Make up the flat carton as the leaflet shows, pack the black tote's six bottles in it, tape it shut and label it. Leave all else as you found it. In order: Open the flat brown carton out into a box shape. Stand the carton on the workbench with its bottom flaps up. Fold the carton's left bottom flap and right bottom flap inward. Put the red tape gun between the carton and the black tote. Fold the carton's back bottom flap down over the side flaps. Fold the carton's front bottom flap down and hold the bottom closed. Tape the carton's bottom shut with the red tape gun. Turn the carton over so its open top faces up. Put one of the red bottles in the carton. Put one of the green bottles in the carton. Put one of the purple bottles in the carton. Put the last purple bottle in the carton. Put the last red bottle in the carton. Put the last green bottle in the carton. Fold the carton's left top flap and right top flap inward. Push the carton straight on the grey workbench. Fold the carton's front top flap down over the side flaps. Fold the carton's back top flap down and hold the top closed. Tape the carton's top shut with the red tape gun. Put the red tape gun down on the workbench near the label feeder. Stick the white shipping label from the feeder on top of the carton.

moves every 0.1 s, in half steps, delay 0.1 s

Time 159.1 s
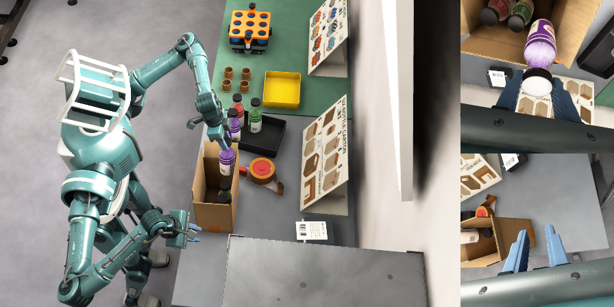C554 R467872441553581525490535407024e382859389 L489878530528596497513499599039e456827605

L499600496e520538494
L498600498e519544496
L498598500e517544496
L498592502e515544497
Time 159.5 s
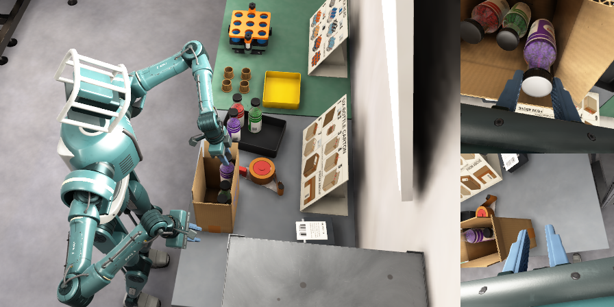C554 R467872441553581525490535407024e381859389 L489900530527596498513498599039e461836604

L498572500e512534494
L498552500e508522494
L500538500
L500530502
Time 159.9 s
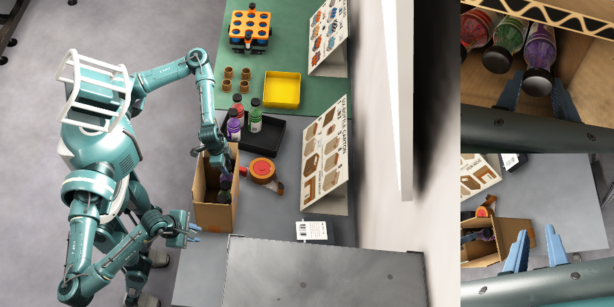C554 R467872441553581525490535407024e381859389 L489913530527596499513498599039e463842603

L500526500
L498524500
L498514500
hold
